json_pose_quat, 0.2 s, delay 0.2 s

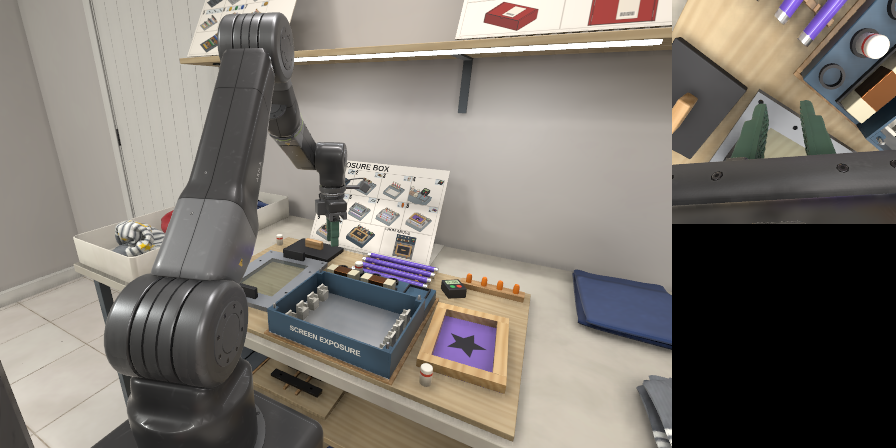R 630 126 910, 0 -1 -100, -71 -71 0, 29. Base. Camera -158 -326 1286, 82 46 -34, 49 -87 0
{"arm": {"position": [0.630, 0.126, 0.910], "rotation": [0.003, 0.924, -0.383, 0.000], "gripper": 0.029}, "base": [0.000, 0.000, 0.000]}

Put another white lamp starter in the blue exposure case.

{"arm": {"position": [0.660, 0.224, 0.909], "rotation": [0.001, 0.923, -0.384, 0.000]}, "base": [0.000, 0.000, -0.001]}
